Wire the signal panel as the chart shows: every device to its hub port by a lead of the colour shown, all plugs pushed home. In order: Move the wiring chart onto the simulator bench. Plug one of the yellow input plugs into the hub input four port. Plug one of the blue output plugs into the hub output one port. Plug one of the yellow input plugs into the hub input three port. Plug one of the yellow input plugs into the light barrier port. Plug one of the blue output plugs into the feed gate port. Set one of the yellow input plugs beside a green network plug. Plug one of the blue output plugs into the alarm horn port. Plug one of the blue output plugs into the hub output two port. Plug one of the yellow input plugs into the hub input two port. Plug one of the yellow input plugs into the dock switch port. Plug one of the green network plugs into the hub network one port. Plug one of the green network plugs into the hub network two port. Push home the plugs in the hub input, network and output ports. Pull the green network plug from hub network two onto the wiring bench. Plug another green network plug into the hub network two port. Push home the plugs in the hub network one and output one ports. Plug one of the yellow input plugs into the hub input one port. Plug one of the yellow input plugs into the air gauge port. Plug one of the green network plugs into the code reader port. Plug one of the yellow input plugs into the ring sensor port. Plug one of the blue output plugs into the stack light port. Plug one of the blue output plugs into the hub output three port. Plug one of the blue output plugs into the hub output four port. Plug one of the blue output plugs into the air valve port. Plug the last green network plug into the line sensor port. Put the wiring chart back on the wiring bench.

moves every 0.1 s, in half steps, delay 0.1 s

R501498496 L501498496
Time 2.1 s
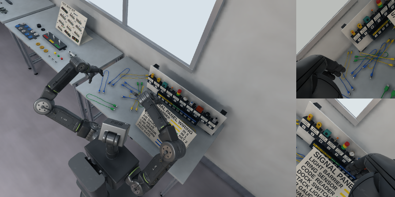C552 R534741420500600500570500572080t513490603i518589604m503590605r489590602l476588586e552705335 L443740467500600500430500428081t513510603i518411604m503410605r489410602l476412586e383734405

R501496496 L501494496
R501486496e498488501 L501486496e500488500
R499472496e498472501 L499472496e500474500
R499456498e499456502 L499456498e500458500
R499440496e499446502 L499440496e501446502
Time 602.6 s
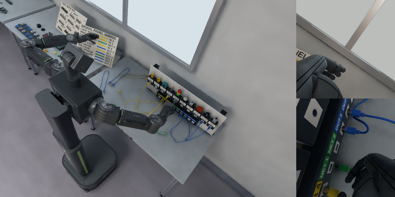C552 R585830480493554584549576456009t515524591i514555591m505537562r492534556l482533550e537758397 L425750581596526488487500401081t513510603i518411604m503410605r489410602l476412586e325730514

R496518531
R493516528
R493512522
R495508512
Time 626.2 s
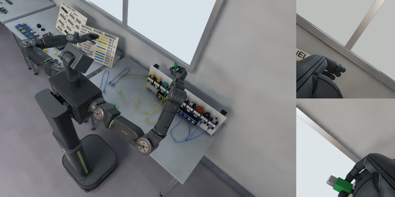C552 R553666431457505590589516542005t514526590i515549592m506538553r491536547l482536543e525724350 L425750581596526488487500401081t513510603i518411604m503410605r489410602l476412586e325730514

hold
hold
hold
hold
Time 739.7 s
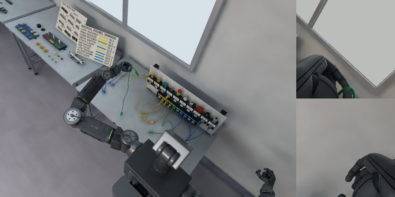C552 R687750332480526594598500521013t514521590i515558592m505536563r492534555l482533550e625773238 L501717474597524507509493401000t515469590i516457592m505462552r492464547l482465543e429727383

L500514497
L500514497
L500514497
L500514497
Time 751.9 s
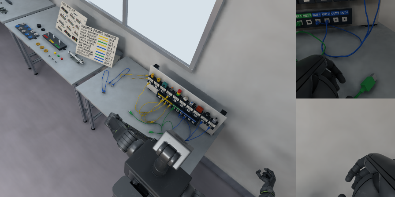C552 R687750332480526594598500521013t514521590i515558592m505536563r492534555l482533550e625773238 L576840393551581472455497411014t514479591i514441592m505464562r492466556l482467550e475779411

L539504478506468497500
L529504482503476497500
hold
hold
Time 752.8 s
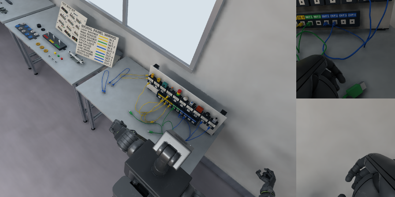C552 R687750332480526594598500521013t514521590i515558592m505536563r492534555l482533550e625773238 L582840389556581483472500404014t514480591i514441592m505464562r492466555l482467550e483789404

L507504505529476493500
L510504505531472493500e520550439
L508508503530474494500e516552429
L508512503527478497500e512548424
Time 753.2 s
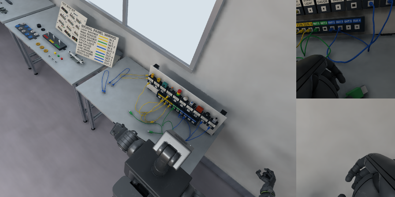C552 R687750332480526594598500521013t514521590i515558592m505536563r492534555l482533550e625773238 L583841391559580498481512403014t514480591i514441592m505464562r492466555l482467550e486793399

L507520502520484498500e510538437
L506526500e508528449
L503528500e505520463
L503524500e501514472
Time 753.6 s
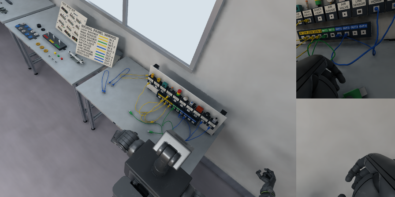C552 R687750331480526594598500521013t514521590i515558592m505536563r492534555l482533550e625773238 L585843392560579513491524403014t514480591i514441592m505464562r492466555l482467550e487800389

L501516501e501508480
hold
hold
L500506500t500497500i500503500
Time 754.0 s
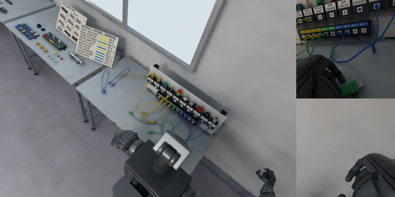C552 R687750331480526594598500521013t514521590i515558592m505536563r492534555l482533550e625773238 L586846392560579514491524403014t514479590i514441592m505464562r492466555l482467550e487801386

Lt500495500i501505500
Li501505500e499506487
Li500505500
Lt499500499i500502499
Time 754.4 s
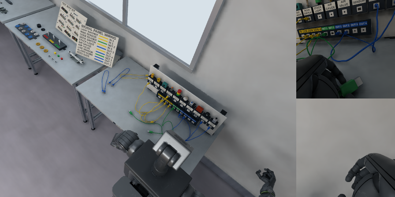C552 R687750331480526594598500521013t514521590i515558592m505536563r492534555l482533550e625773238 L586846391560579514491524403010t516477591i515445592m505464562r492466555l482467550e487802385

Lt499496498i501505498m500500499r500500499l500500499
Lt500492497i502508496m500500497r500500497l501500498
Lt500490496i502509496
Lt499490496i501508496m500500497l501500498
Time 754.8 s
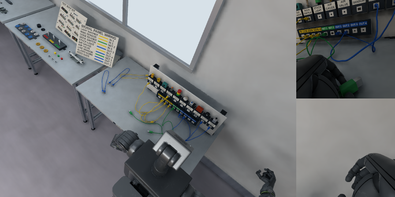C552 R687750331480526594598500521013t514521590i515558592m505536563r492534555l482533550e625773238 L586846391560579514491524403005t516475590i516450590m505464561r492466554l482467549e487802384

Li501507497m500500497r500500498l500500498
Lt500490496r500500498l500500498
Li502508497m500500497r500500498l500500498
Lt500490496r500500498l500500498
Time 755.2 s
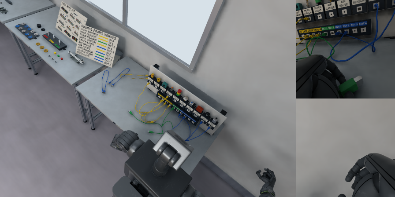C552 R687750331480526594598500521013t514521590i515558592m505536563r492534555l482533550e625773238 L586846391560579514491524403004t516474590i516451590m505464557r492466551l482467546e487802384

hold
Lt500489495i500509496m500499498r500500498l500499498
hold
hold
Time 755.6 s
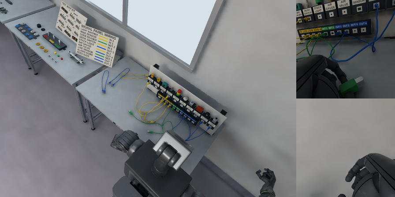C552 R687750331480526594598500521013t514521590i515558592m505536563r492534555l482533550e625773238 L586846391560579514491524403004t516474591i517451591m505464555r492466549l482467544e487802384

Lm500499499r500499499l500499499
hold
Lt500494498i501504498
Lt500501500i500501500m500501501r500501501l500501501
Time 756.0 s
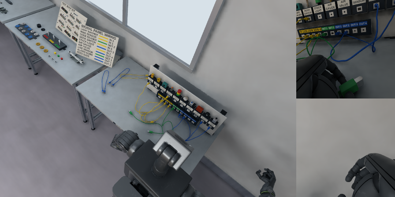C552 R687750331480526594598500521013t514521590i515558592m505536563r492534555l482533550e625773238 L586846391560579514491524403004t516474591i516452591m505462553r492466548l482466543e487802384

Li500499500
Lt500502500i500498500
Lt499502500i500498500
Lt499503500i500498499
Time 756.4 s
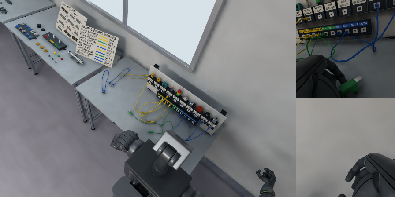C552 R687750332480526594598500521013t514521590i515558592m505536563r492534555l482533550e625773238 L586846392560579514491524403006t517475590i516449591m505463554r492467549l482467544e487802384

Lt498508502i499493500m500500503r500500502l500500501
Lt497509502i499493500m500500505r500500504l501500503
Lt496508500m500500505l501501503
Lt495506499i499498500m500500505l500500504
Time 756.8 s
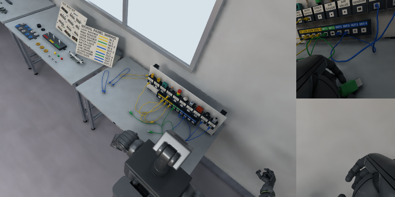C552 R687750332480526594598500521013t514521590i515558592m505536563r492534555l482533550e625773238 L586846392560579514491524403014t517479591i515443591m505463558r492467551l482467546e487802384

Li499500500r500500502l500500503
Lt494505500
Lt494504500m500500502r500500502
Ll500500501e496504487
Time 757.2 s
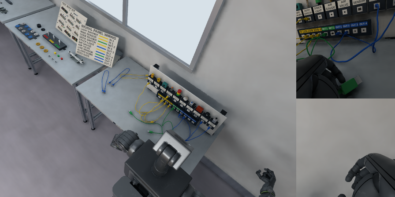C552 R687750332480526594598500521013t514521590i515558592m505536563r492534555l482533550e625773238 L586846392560579514492524403016t516481590i514442591m505463561r492467554l482467549e487802384

L496496498499500499500t494503500m500500502e491506481
L493482498494498500500t494503500e483506475
L486464499487496501500t494502500r499500501e474504472
L477448502482494501500e466502472
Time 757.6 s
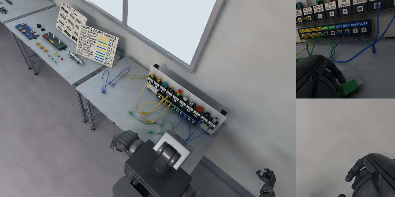C552 R688750332480526594598500521013t514521590i515558592m505536563r492534555l482533550e625773238 L586845391560579513492522403018t511484589i514442591m505464563r492467555l482467550e486803382

L464436503477494502500t502497500m500500499e455498468
L450430502473492500500t504496500e445496461
L446434503473492500500t504496500e444494456
L449442503477492499500t502498501e450496454
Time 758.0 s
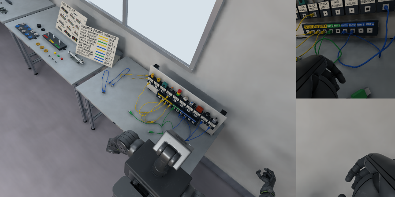C552 R687750332480526594598500521013t514521590i515558592m505536563r492534555l482533550e625773238 L581836392559581505495509401016t512481589i514442591m505463562r491467556l482467550e480803378

L460458504483494499500t501499501e465498462
L474476502
hold
hold
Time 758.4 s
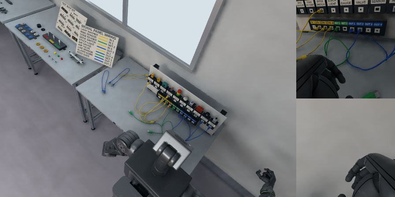C552 R687750332480526594598500521013t514521590i515558592m505536563r492534555l482533550e625773238 L575829392559581499498500400014t514479590i514442591m505463562r491467556l482467550e473802372

hold
L497498500
hold
L489484515500502497500
L478456541501502489500
L464430568499504482500
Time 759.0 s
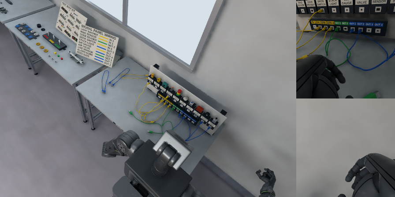C552 R688750332480526594598500521013t514521590i515558592m505536563r492534555l482533550e625773238 L575829392559581499498500400014t514479590i514442591m505463562r491467556l482467550e473802372

L455412584498504477500
L452404593500504476500e428428579
L453400594500504476500e427418580
L453400594501504475500e427406577
